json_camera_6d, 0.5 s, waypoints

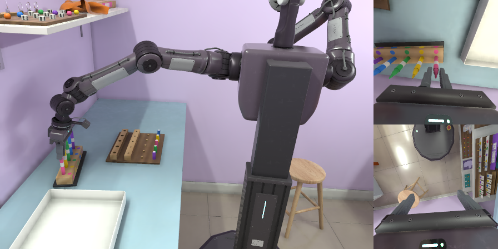R 396 -130 1498, -5 91 41, -99 -10 11, 110. L -489 117 1122, -20 89 40, 5 42 -91, 19. Base. Camera 730, 5 -91 -42
{"right": {"position": [0.396, -0.130, 1.498], "rotation": [-0.144, 0.404, -0.903, -0.988, -0.101, 0.112], "gripper": 0.110}, "left": {"position": [-0.489, 0.117, 1.122], "rotation": [0.979, 0.160, 0.127, 0.050, 0.418, -0.907], "gripper": 0.019}, "base": [0.000, 0.000, 0.000]}

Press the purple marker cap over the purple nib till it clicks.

{"right": {"position": [0.396, -0.130, 1.499], "rotation": [-0.144, 0.404, -0.903, -0.988, -0.102, 0.112], "gripper": 0.110}, "left": {"position": [-0.488, 0.102, 1.116], "rotation": [0.979, 0.158, 0.127, 0.050, 0.418, -0.907], "gripper": 0.036}, "base": [0.000, 0.000, 0.000]}
